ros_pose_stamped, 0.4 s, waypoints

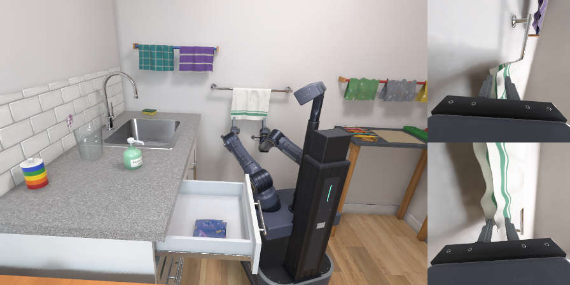R 647 -107 898, 51 -16 85, -81 25 53, 27. L 719 116 894, 50 -17 85, -81 26 53, 27. Base. Camera -956 799 1451, 88 -28 -39, -29 -96 3
right_pose: {position: {x: 0.6468, y: -0.1066, z: 0.8982}, orientation: {x: 0.223, y: 0.163, z: 0.569, w: 0.775}}
right_gripper: {position: 0.0271}
left_pose: {position: {x: 0.7194, y: 0.1159, z: 0.8944}, orientation: {x: 0.224, y: 0.161, z: 0.566, w: 0.777}}
left_gripper: {position: 0.0272}
base: {forward: 0.0000, left: 0.0000, turn_left: 0.000}

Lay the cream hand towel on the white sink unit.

right_pose: {position: {x: 0.6532, y: -0.1092, z: 0.9086}, orientation: {x: 0.228, y: 0.167, z: 0.568, w: 0.773}}
right_gripper: {position: 0.0241}
left_pose: {position: {x: 0.7258, y: 0.1142, z: 0.9057}, orientation: {x: 0.228, y: 0.166, z: 0.565, w: 0.775}}
